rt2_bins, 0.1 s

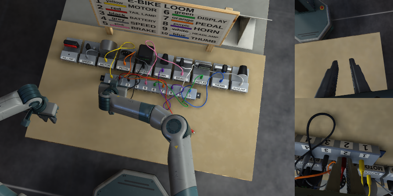R 725 166 871, 61 0 -79, 0 100 0, 12. L 448 400 1031, -18 0 -98, 0 100 0, 28. Base. Camera 340 -67 2308, 22 5 -98, 19 -98 -1

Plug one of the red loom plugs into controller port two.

0 128 128 128 128 128 128 200 128 128 128 128 128 128 200 128 128 128
